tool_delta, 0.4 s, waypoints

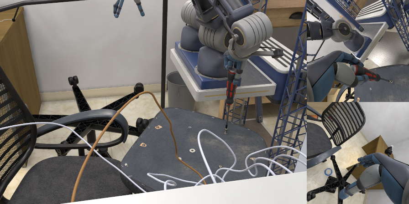R -89 337 1221, 0 100 0, -98 0 -18, 81, tips 13 -10 103, 18 89 104, 3 90 105, -11 90 102. L 244 425 855, 0 100 5, 3 5 -100, 21, tips 12 -21 104, 20 -52 104, 5 -55 105, -8 -37 47. Camera 1289, 0 51 86, 100 -1 0

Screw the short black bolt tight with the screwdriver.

R500500500500500500500 L497499500500495397485t500479493i499503499m499517492r500500500
